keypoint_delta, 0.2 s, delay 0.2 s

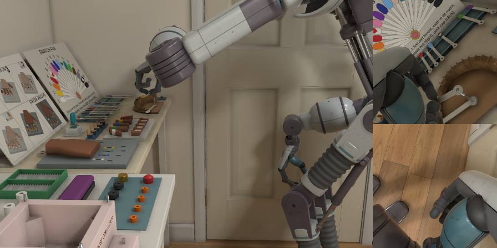R 483 758 1664, 58 77 -25, -72 63 29, 37, tips 21 29 153, 30 87 155, 6 87 154. L -162 353 1642, -5 99 -13, 97 2 -24, 0, tips 24 -45 134, 27 -69 136, 9 -54 86. Base. Camera 1204, -1 28 96, 100 2 0

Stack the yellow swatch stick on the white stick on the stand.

R500500500497503501503497499t500500500i500500499m500500500 L499502500504501499496501501t500498499i500502499m500500500 B500500500
